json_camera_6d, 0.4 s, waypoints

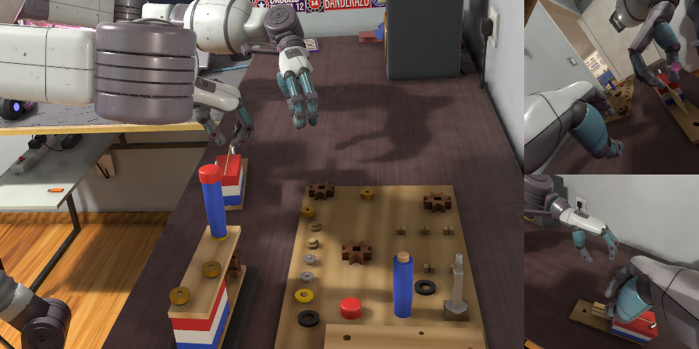R -71 -78 1314, 16 71 68, 99 -9 -14, 11, tips 21 42 153, 34 74 155, 9 73 154. L 85 -121 1376, 18 98 4, -13 -2 99, 60, tips 21 -18 154, 30 -99 155, 6 -99 154. Base. Camera 634, -10 -88 -46
{"right": {"position": [-0.071, -0.078, 1.314], "rotation": [0.042, -0.695, 0.718, 0.986, -0.088, -0.143], "gripper": 0.011, "thumb": [0.021, 0.042, 0.153], "index": [0.034, 0.074, 0.155], "middle": [0.009, 0.073, 0.154]}, "left": {"position": [0.085, -0.121, 1.376], "rotation": [-0.975, 0.182, -0.126, -0.132, -0.016, 0.991], "gripper": 0.060, "thumb": [0.021, -0.018, 0.154], "index": [0.030, -0.099, 0.155], "middle": [0.006, -0.099, 0.154]}, "base": [0.000, 0.000, 0.000]}

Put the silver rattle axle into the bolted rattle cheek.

{"right": {"position": [-0.072, -0.081, 1.312], "rotation": [0.043, -0.693, 0.720, 0.986, -0.087, -0.142], "gripper": 0.014, "thumb": [0.021, 0.040, 0.154], "index": [0.034, 0.077, 0.156], "middle": [0.009, 0.073, 0.154]}, "left": {"position": [0.085, -0.120, 1.377], "rotation": [-0.975, 0.182, -0.127, -0.132, -0.017, 0.991], "gripper": 0.060, "thumb": [0.021, -0.017, 0.154], "index": [0.030, -0.099, 0.155], "middle": [0.006, -0.098, 0.154]}, "base": [0.000, 0.000, 0.000]}
